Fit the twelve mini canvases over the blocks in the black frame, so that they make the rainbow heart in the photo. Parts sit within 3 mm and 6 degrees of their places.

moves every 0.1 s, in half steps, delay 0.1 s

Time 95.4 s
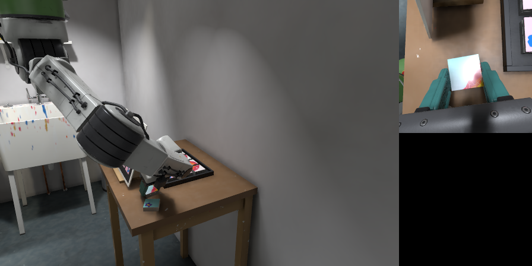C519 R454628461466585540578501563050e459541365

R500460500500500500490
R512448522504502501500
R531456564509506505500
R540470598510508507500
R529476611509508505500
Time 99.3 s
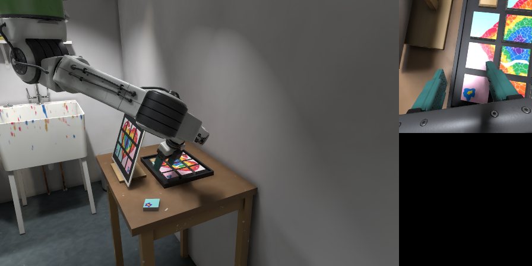C519 R465617485462587530561500579064e478535389

R508496402493462494500
R502496404494462492500
R492500408497462491500
R485508412497464491500
R479514418497464491500
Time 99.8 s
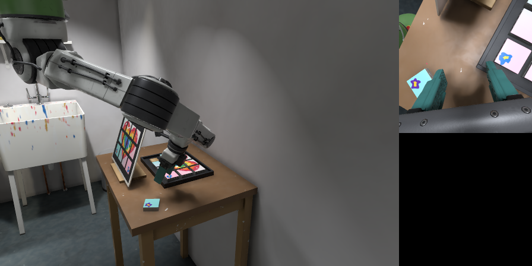C519 R466616459461591513530499595064e473527377

R479518425497464489500
R481520430497464489500
R482520436497466489500
R487516452498474491500
R494508477499486496500
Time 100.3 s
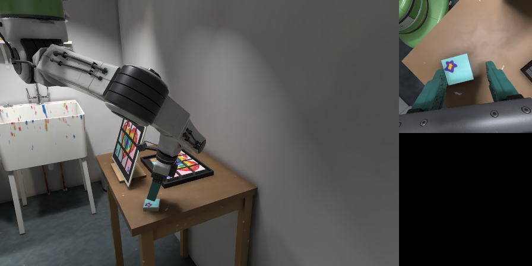C519 R461621441469595500499500600064e470522371

hold
hold
hold
R501516502500502500500
R503532503499504502500
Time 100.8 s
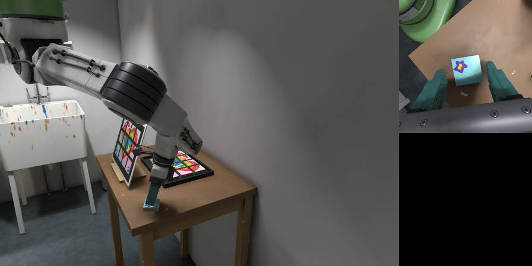C519 R460622439470595498495500600064e470523371

R501534502
R500526500
R500514500
R500504500
R500500500
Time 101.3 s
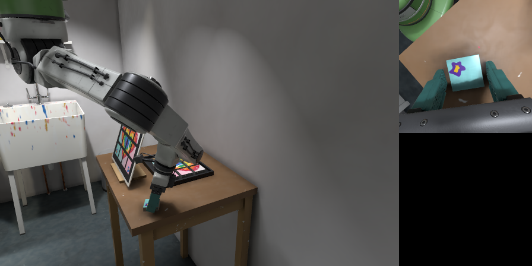C519 R461629440469595499497500600064e470527372

hold
hold
R500498500500500500477
hold
hold
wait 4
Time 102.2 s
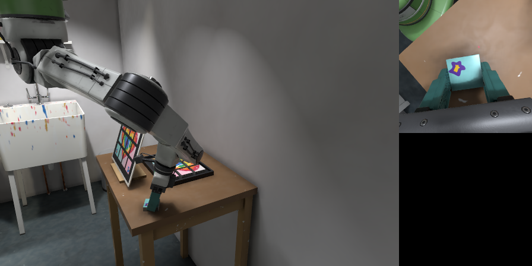C519 R461629440469595499497500600050e470527372

hold
R500486500500500500490
R500460500e495480488
R506450521501506502500e502480499
R520462560502520509500e519500527
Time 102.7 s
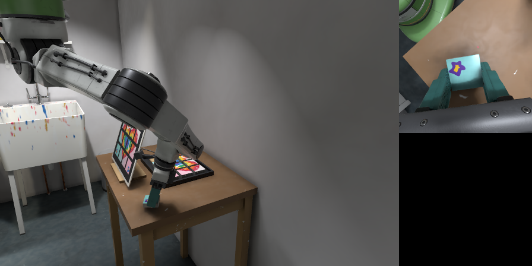C519 R461622441468595500499500600049e470524371

R532474589500530513500e531518549
R533480600501534511500e531524555
R528480602502534507500e529522557
R523482605503536505500e527516556
R512486606501536502500e526516560
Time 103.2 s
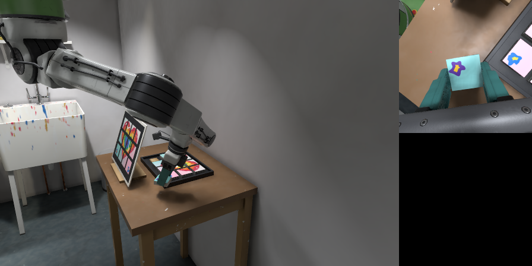C519 R469617467462592511528500596049e478528386

R500490604500536500500e525514564
R485496604499536498500e523512563
R473502603499534496500
R464504600500534494500
R459506594497536495500
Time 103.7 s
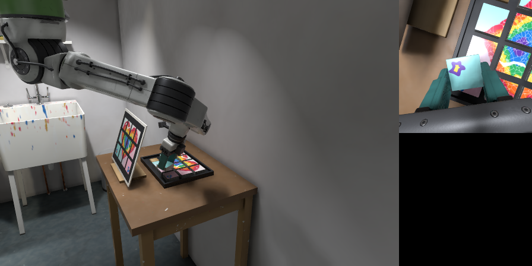C519 R464616494469593521557500582049e484531405

R458508592497536495500
R456510591495534494500
R457510587495532494500
R459508582495532494500
R464508571497528497500
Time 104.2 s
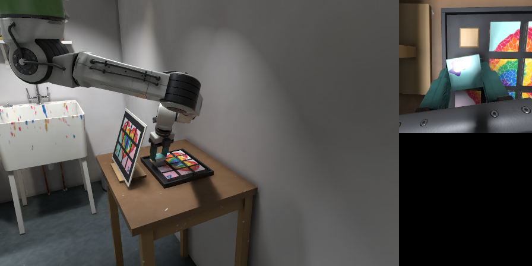C519 R453619517480595525579500561049e487531430

R470508560499524498500
R479506542498516499500
R490500520498508499500
hold
hold
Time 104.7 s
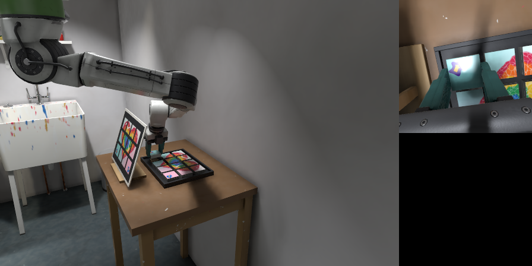C519 R448620527484595526586500551049e486532441

hold
R501514498502500501500
R501526496
R501528496
R501522498
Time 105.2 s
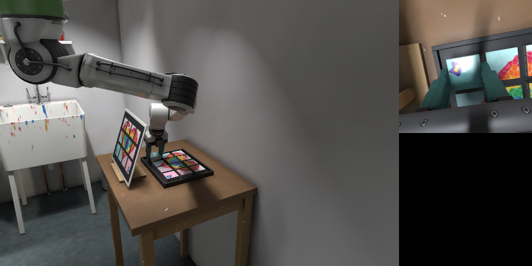C519 R448624526484595526586500551049e485535440

R500518500
R498514499
R498508499
R500502500
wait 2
R500502500500500500510
R500502500500500500503
R500488500
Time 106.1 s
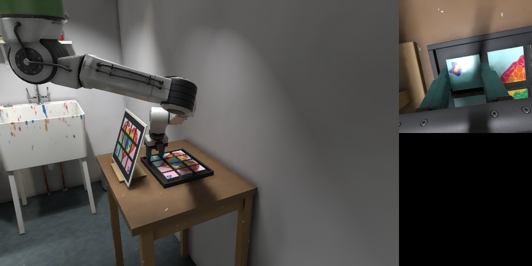C519 R448627526484595526586500551049e485536440

R500462500e507482492
R514434496e513464479
R535420488502500501500e515454463
R553418483504500501540
R561422479502500501540
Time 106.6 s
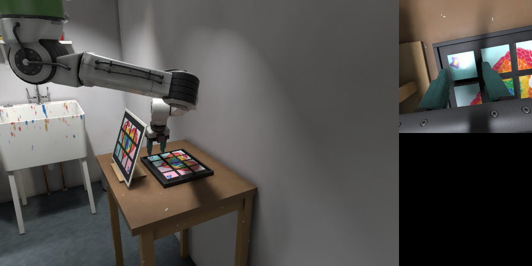C519 R453613525484595527586500551052e488527433

R563428479502500501540
R563436479501500502540
R560448480501500502500
R553458483
R535472488502500501500
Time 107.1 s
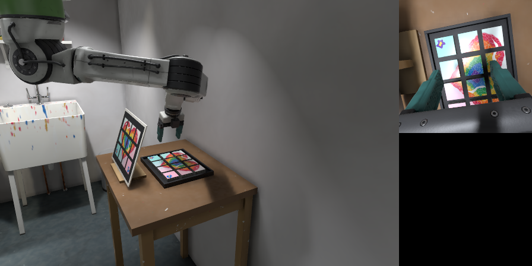C519 R469596519483594529586500551085e489519422

R516488494
hold
R500500500
hold
hold
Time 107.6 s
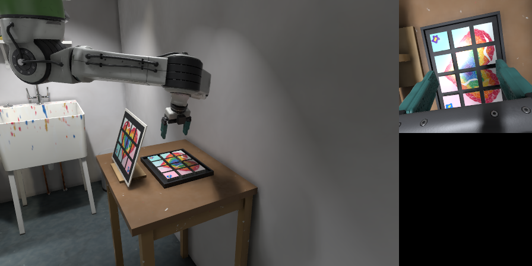C519 R473594518483594530586500551094e489519420

hold
hold
hold
hold
hold
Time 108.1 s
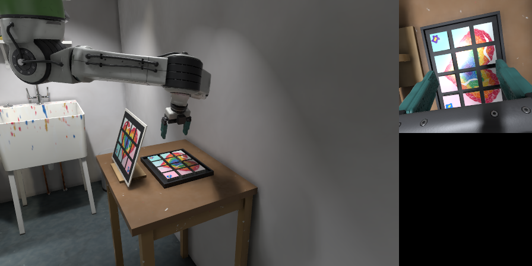C519 R473594518483594530586500551094e489519420

done
